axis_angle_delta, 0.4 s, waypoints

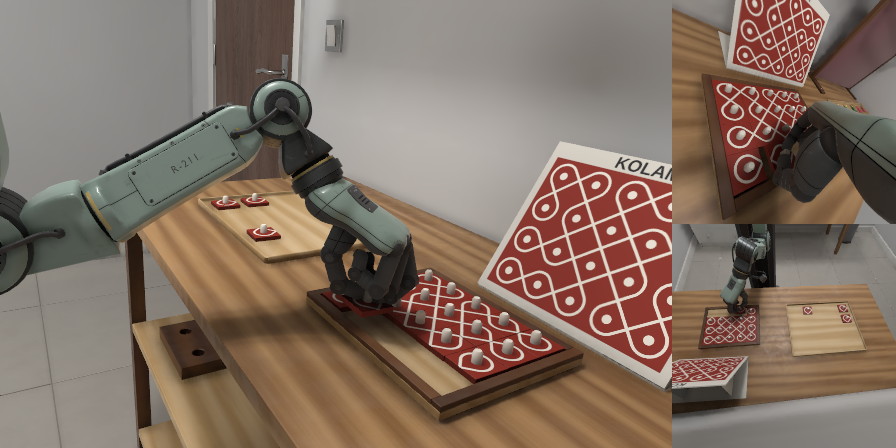R 470 -219 37, -2 -2 -100, 50 -87 1, 0, tips 22 43 127, 24 69 130, 8 54 76, -13 51 67. Base. Camera 13 -619 340, 66 68 -31, 73 -68 7

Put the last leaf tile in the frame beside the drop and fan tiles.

position: 0.2 0.0 -1.3; rotation: -0.69 0.73 0.04 1.6; thumb: 0.1 0.4 -0.2; index: 0.1 -0.4 -0.2; middle: 0.0 0.0 0.0; ring: 0.0 0.0 0.0
base: 0.0 0.0 0.0
